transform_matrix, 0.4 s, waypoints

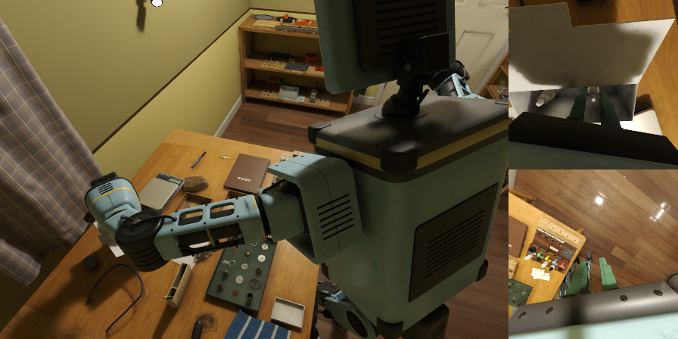R 438 -265 334, 0 0 -100, 1 -100 0, 23. L 432 656 61, 0 1 -100, 100 3 0, 23. Base. Camera -186 485 843, 62 -30 -72, -44 -90 0
right matrix: 1.000 0.010 0.002 0.438 0.010 -1.000 -0.003 -0.265 0.002 0.003 -1.000 0.334; gripper: 0.023
left matrix: -0.034 0.999 -0.004 0.432 0.999 0.034 0.006 0.656 0.006 -0.004 -1.000 0.061; gripper: 0.023
base: 0.000 0.000 0.000

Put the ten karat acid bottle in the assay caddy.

right matrix: 1.000 0.010 0.003 0.438 0.010 -1.000 -0.008 -0.265 0.003 0.008 -1.000 0.334
left matrix: -0.034 0.999 -0.003 0.432 0.999 0.034 0.005 0.656 0.005 -0.003 -1.000 0.061; gripper: 0.011
